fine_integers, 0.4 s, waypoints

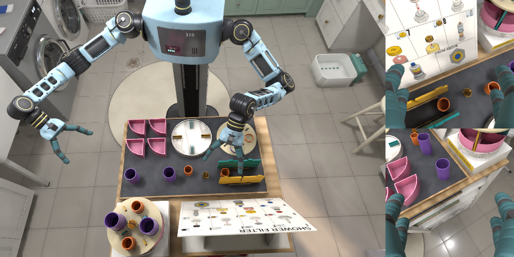R 590 -346 218, 25 66 -71, 93 -36 0, 112, tips 19 -66 131, 19 66 131, -19 66 131, -19 -66 131. L 589 214 222, 69 -17 -71, -25 -97 -1, 112, tips 19 66 131, 19 -66 131, -19 -66 131, -19 66 131. Base. Camera 895 152 1034, -47 -7 -88, -13 99 -1
59043,-34568,21762,-21072,-14471,-8748,11170,1858,-6601,13109,1857,6585,13115,-1857,6592,13112,-1857,-6601,13109,58852,21364,22158,27961,-3659,11624,11170,1856,6610,13104,1857,-6608,13104,-1857,-6602,13107,-1857,6611,13104,0,0,0

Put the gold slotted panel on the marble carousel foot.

59488,-33821,21586,-21126,-14478,-8680,11170,1858,-6587,13115,1857,6574,13120,-1857,6575,13119,-1857,-6571,13121,59349,22051,21627,27965,-3486,11557,11170,1856,6612,13103,1857,-6611,13102,-1857,-6611,13102,-1857,6615,13101,299,-2320,-263
